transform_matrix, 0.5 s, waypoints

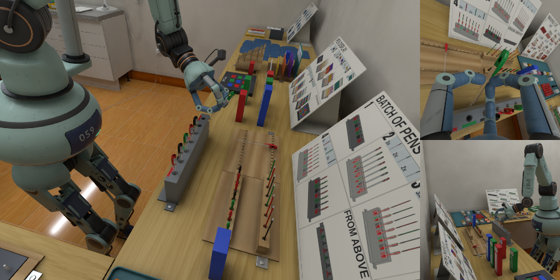R 467 79 952, 74 -45 -50, -47 -88 10, 6, tips 0 -17 133, 7 4 133, -7 4 132. Base. Camera 548 -459 1270, -15 77 -62, 97 24 6
matrix: 0.486 -0.467 0.739 0.467 -0.164 -0.879 -0.448 0.079 0.858 0.096 -0.504 0.952; gripper: 0.006; thumb: 0.000 -0.017 0.133; index: 0.007 0.004 0.133; middle: -0.007 0.004 0.132
base: 0.000 0.000 0.000

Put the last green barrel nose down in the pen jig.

matrix: -0.001 -0.765 0.644 0.402 -0.007 -0.644 -0.765 0.088 1.000 -0.005 -0.004 0.957; gripper: 0.000; thumb: 0.000 -0.014 0.131; index: 0.003 0.002 0.130; middle: -0.003 0.002 0.130
